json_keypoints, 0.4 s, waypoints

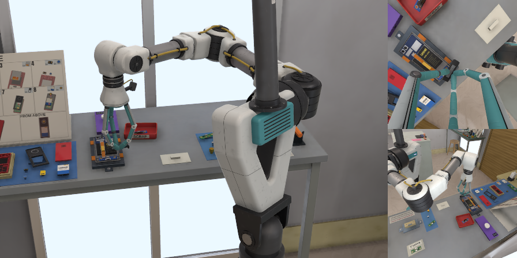R 514 62 66, 0 0 -100, -92 38 0, 6, tips 0 -15 199, 6 5 198, -2 5 199. Base. Camera -672 978 901, 61 -64 -46, -72 -69 0
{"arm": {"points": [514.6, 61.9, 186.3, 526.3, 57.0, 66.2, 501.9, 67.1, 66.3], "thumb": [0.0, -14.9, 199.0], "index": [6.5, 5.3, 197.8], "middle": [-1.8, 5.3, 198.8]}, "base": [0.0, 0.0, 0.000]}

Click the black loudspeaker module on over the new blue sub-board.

{"arm": {"points": [536.5, 85.5, 166.7, 544.2, 80.0, 46.7, 527.6, 91.6, 46.7], "thumb": [0.0, -0.5, 194.3], "index": [-5.5, -3.7, 192.1], "middle": [11.6, -7.0, 191.7]}, "base": [0.0, -0.1, 0.000]}
